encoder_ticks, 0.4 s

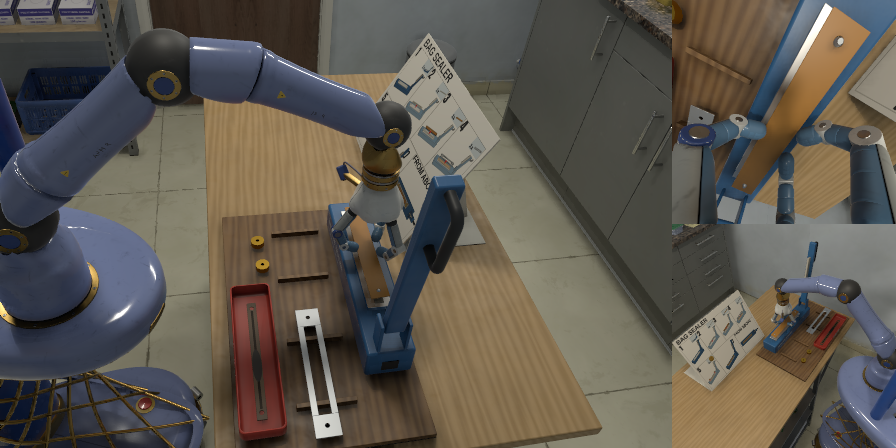R joints -23 40 0 75 -3 65 3, 574 202 96, 2 -5 -100, 93 37 0, 34, tips 0 -30 134, 18 13 131, -18 13 131. Torso joints 457. Base. Camera 619 -518 818, -11 72 -68, 97 21 7
1790,2503,2049,2904,2010,2789,2078,34,0,-30,134,18,13,131,-18,13,131,457,0,0,2048

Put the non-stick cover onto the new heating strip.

1795,2504,2052,2908,2015,2780,2075,19,0,-22,130,18,10,129,-18,9,129,457,0,0,2048
